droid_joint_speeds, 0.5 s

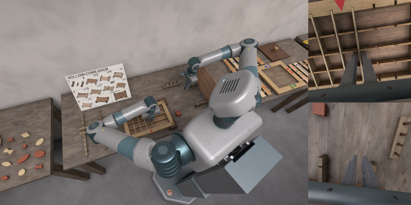R joints 90 59 -108 127 79 -76 -5, 463 -299 942, 0 0 -100, 97 -26 0, 14. L joints 62 31 -90 127 62 -93 81, 408 90 867, 0 0 -100, -26 -97 0, 14. Torso joints 787. Base. Camera 15 349 1904, 42 -31 -85, -57 -82 2

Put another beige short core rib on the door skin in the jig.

[0.00, 0.00, 0.00, 0.00, 0.00, 0.00, 0.00, 0.89, 0.13, 0.12, 0.17, 0.11, 0.24, -0.10, 0.15, 0.81, 0.000, 0.000, 0.000, 0.000]
